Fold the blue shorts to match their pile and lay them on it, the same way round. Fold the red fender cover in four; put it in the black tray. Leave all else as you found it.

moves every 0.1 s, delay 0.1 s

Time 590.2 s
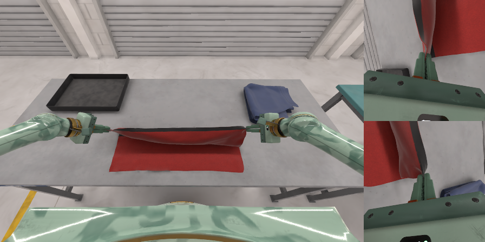C554 R573637338466581548500449586003e625577248 L414637337542579546464560429002e366562250 E500554

B522500500
B517501500
B510501500
hold
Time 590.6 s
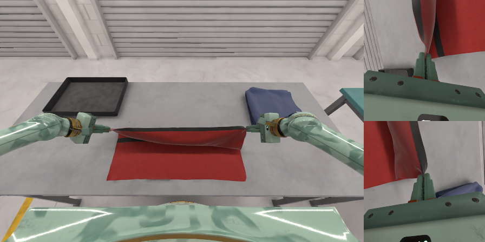C554 R573637338466581548500449586003e625577249 L414637337542579545464560429002e366562251 E500554

hold
hold
hold
hold
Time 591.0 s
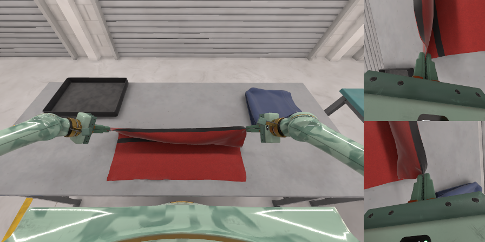C554 R573637338466581548500449586003e625577250 L414637337542579546464560429002e366562252 E500554

hold
hold
hold
hold
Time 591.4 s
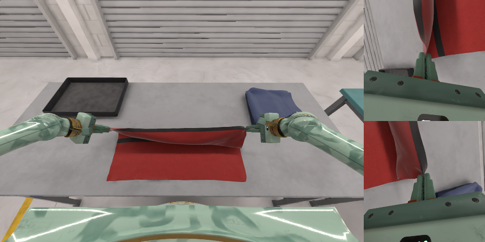C554 R573637338466581548500449586003e625577250 L414637337542579546464560429002e366562252 E500554

hold
hold
hold
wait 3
R500497506 L500496506500498499500
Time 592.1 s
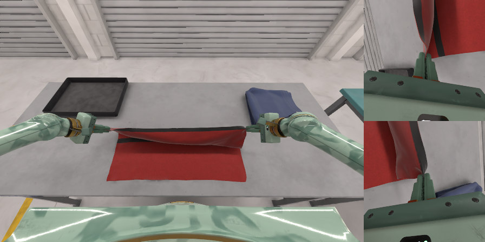C554 R573637338466581548500449586003e625577250 L414637337542579546464560429002e366562252 E500554

R501493512501500500500 L501493513499496497500
R502491519502500500500 L501492519498494496500
R502490523503500500500 L501491524498492495500
R502491525 L501491525498491495500
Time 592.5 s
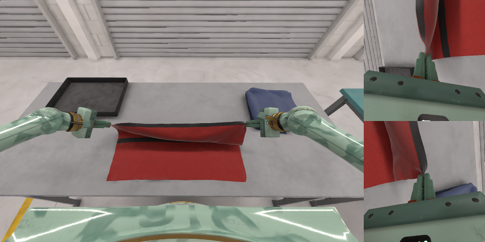C554 R574634345466580549500447585003e624577253 L414634343542578547472560425002e367564254 E500554

R501493525502500500500 L501492526498491495500
R501494525503500500500 L501493526498491495500
R501495525503500500500 L501495526498492495500
R501497525503500500500 L500497525499492495500
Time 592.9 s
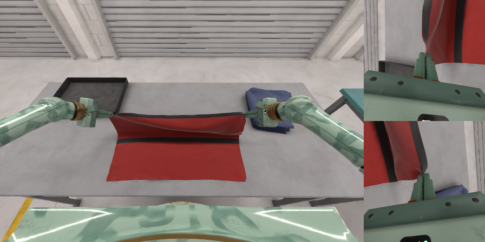C554 R574631356465578552500445583003e620580260 L415631355542576550487559421002e371567261 E500554

R501498525503500500500 L500498525500492495500
R501500526504500500500 L500500526502495497500
R501502528505501499500 L500502528504498499500
R500504528505501500500 L500503529505500500500
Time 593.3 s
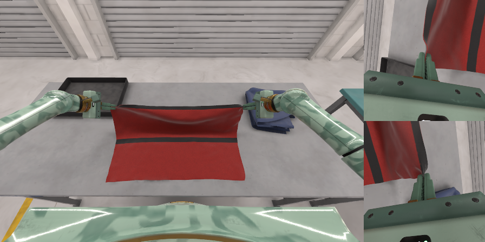C554 R574631367465576555499441581003e615582267 L415631366542573554497561420002e376571268 E500554

R500506528505500500500 L500506528505500501500
R500508525506500500500 L500507526505499501500
R500509522506501499500 L500509523506499500500
R500511519505501499500 L499512518506500500500
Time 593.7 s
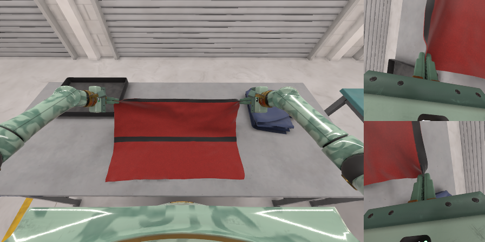C554 R574634379465571561499435576003e607585274 L415634378542569559497566425002e384576275 E500554

R500514516505500500500 L499514515505500500500
R500517511505500500500 L500517512504499500500
R501518508504501500500 L500518509504499500500
R501516506503501500500 L500516506504500501500
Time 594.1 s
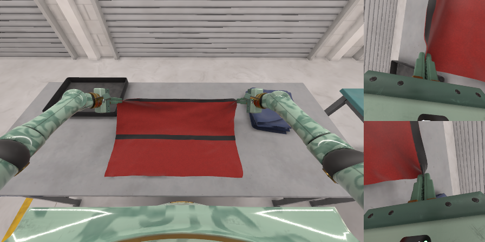C554 R574641385465567565499430571003e600588279 L415641384542565563498571429002e393582280 E500554

R500512503503500500500 L500512504
R500506501 L500506502501499500500
hold
hold
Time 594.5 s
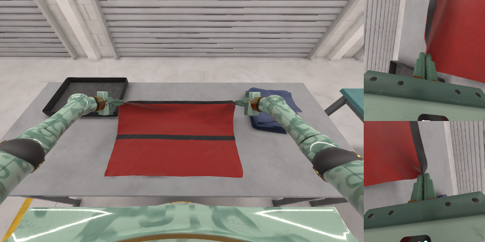C554 R574646387465565568500428569003e596590280 L415646386542563566498573431002e399584283 E500554

hold
hold
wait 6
R500495495 L499495495500501500500
R500490489499500500500 L499491489500501501500
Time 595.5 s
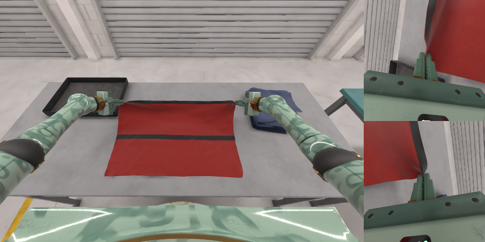C554 R574646387465565568499428569003e596590280 L415646386541563566498573432002e399584283 E500554

R499487483498500500500 L499487483500502501500
R499484479498500500500 L499485479499503501500e472489482
R499484476 L499484478499503502500
R499485476498500501500 L499486477499503502500
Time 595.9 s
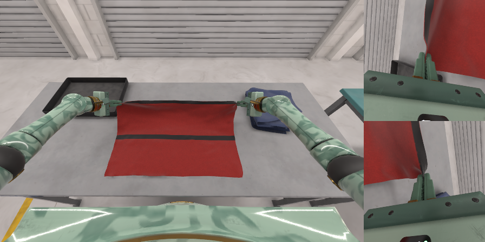C554 R574640380466567566499430571003e603589274 L414640380542564564494572431002e389582276 E500554

R499487476498500501500 L499488476499503501500
R499488476498499500500 L499489475499503501500
R499490475497499500500 L499489474499503502500
R499490474497500501500 L499489474499503502500
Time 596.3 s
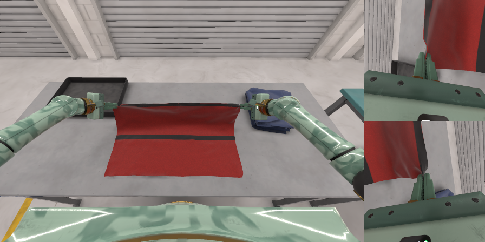C554 R574635370466569564499431573003e612587265 L414635370543566562490571430002e379576268 E500554

R499490474497500501500 L499490474499504502500
R499491474497500500500 L499492473499504502500
R499493473 L499493473499503503500
R499495473498499500500 L499495472499503503500
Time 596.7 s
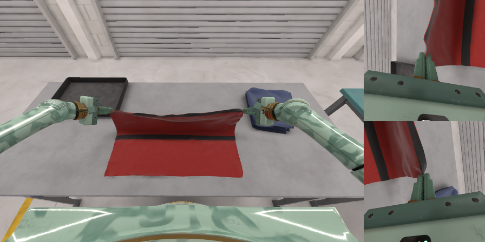C554 R573631358466571561500435576003e619583258 L413631358543569559484570430002e372570260 E500554

R499497473497499501500e511491484 L499497472499504502500
R499499473496500501500e509492484 L499500473499504502500
R499502473496500500500 L498502473499504503500
R499504472497500500500 L498504472499505503500
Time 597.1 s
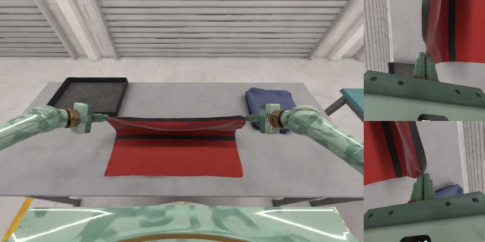C554 R573629347465574558500438579003e624579251 L413630346543571555477568430002e367564253 E500554

R499506472497500500500 L499506471499505503500
R499507472496500500500 L499507472499504504500
R499508473496500500500 L498508474498504504500
R499508475496500500500 L498509475498504503500
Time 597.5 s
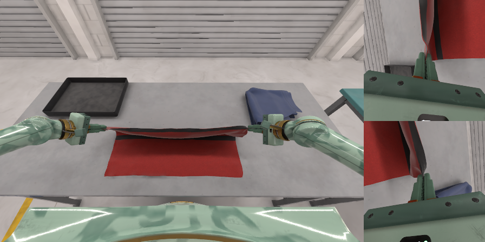C554 R572632334466577554500442582003e628574244 L413632334543574552469565431002e364558247 E500554

R499511476497500500500 L499511476499504502500
R499513477497500500500 L499512477499504502500
R499516478497500500500 L499516478499503503500
R499519479497500500500 L499519480499503503500
